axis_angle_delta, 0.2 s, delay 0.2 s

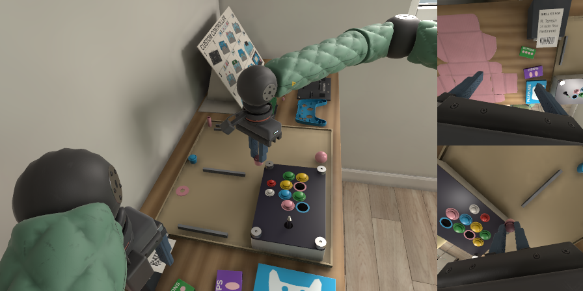R 783 -57 906, 1 0 -100, 96 -27 1, 19. L 741 394 1043, 0 0 -100, 0 -100 0, 110. Base. Camera 514 461 1447, 46 -61 -65, -84 -52 -11

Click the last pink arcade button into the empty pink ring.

right position: -8.7 1.0 0.4; rotation: 0.02 0.06 -1.00 10.4; gripper: 0.0
left position: 0.0 0.0 0.0; rotation: 0.42 0.91 0.02 0.1
base: 0.0 0.0 0.0
